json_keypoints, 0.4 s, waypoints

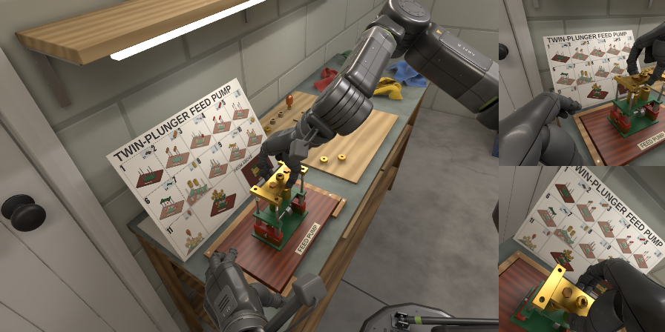R 521 -77 179, 0 0 -100, 94 -34 0, 32, tips 15 24 124, 24 71 125, 7 71 125, -10 43 56, -22 42 51. L 519 139 152, -13 -60 -79, -89 43 -18, 96, tips 15 12 123, 21 -106 124, 4 -106 125, -13 -107 122, -28 -104 102. Base. Camera 426 362 610, 26 -71 -65, -96 -28 -8
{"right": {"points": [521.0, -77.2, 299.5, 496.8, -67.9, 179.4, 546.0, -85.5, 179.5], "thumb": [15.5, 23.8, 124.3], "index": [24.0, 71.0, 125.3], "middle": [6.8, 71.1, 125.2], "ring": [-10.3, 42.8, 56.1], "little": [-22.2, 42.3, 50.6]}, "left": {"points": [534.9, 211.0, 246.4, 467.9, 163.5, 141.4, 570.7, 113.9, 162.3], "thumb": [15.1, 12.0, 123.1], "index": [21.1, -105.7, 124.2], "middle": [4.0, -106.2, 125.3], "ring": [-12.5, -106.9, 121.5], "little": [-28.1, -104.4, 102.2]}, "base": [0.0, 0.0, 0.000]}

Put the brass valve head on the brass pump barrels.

{"right": {"points": [522.5, -76.2, 287.3, 504.0, -71.6, 167.3, 539.2, -84.0, 167.2], "thumb": [17.4, 48.8, 117.3], "index": [21.8, 57.1, 122.4], "middle": [5.8, 58.1, 120.3], "ring": [-10.6, 42.2, 55.6], "little": [-21.9, 42.4, 50.5]}, "left": {"points": [534.9, 211.2, 246.4, 467.9, 163.8, 141.4, 570.7, 114.2, 162.3]}, "base": [-0.1, -0.2, 0.000]}
